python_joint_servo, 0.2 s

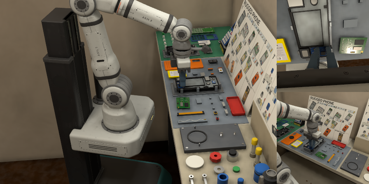R joints -6 -18 131 0 66 -12, 328 27 50, 0 0 -100, 30 -95 0, 15. Torso joints 246. Camera 584 -1363 930, -25 80 -55, 96 26 -6
arm.servo_j([-0.100, -0.307, 2.291, 0.001, 1.158, -0.210])
arm.gripper.move(0.015)
torso.move(0.246)

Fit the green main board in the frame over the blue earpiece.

arm.servo_j([-0.047, -0.314, 2.268, 0.001, 1.187, -0.246])
